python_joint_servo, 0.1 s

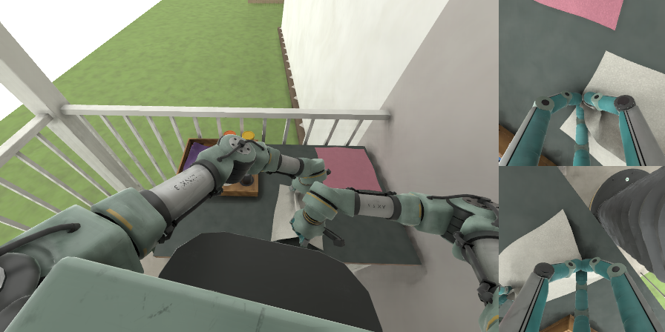R joints 61 33 -96 121 -153 102 121, 338 -116 65, -2 0 -100, -48 88 1, 0, tips 0 -8 144, 5 2 143, -8 4 144. L joints 70 -12 -116 52 -133 64 -56, 562 -112 14, 35 -3 -94, -48 -87 -15, 4, tips 0 13 144, 8 -4 143, -7 -4 143. Torso joints 456. Base. Head 12 52. Camera 97 14 707, 61 12 -79, 20 -98 0
right.servo_j([1.069, 0.575, -1.680, 2.119, -2.669, 1.786, 2.103])
right.gripper.move(0.000)
right.move_thumb(0.000, -0.008, 0.144)
right.move_index(0.005, 0.002, 0.143)
right.move_middle(-0.008, 0.004, 0.144)
left.servo_j([1.227, -0.215, -2.029, 0.912, -2.325, 1.121, -0.971])
left.gripper.move(0.004)
left.move_thumb(0.000, 0.013, 0.144)
left.move_index(0.008, -0.004, 0.143)
left.move_middle(-0.007, -0.004, 0.143)
torso.move(0.456)
base.move(0.000, 0.000, 0.000)
head.move(0.201, 0.901)

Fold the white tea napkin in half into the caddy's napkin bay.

right.move_thumb(0.000, 0.000, 0.140)
right.move_index(-0.004, -0.003, 0.137)
right.move_middle(0.004, -0.002, 0.137)
left.servo_j([1.226, -0.215, -2.031, 0.919, -2.328, 1.122, -0.964])
left.gripper.move(0.001)
left.move_thumb(0.000, 0.012, 0.144)
left.move_index(0.006, -0.003, 0.143)
left.move_middle(-0.005, -0.003, 0.143)
head.move(0.203, 0.901)
